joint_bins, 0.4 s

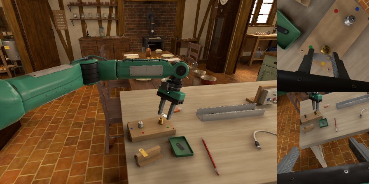R joints 59 29 -29 107 -86 80 -17, 581 -60 300, 12 87 -48, 99 -16 -3, 110. L joints 84 58 -83 73 96 -104 46, 609 490 83, -27 -10 -96, -51 86 5, 38. Torso joints 601. Camera 379 -43 473, 18 88 -44, 98 -21 -1

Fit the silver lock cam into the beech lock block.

128 128 128 128 128 128 128 255 125 132 129 136 130 131 132 67 128
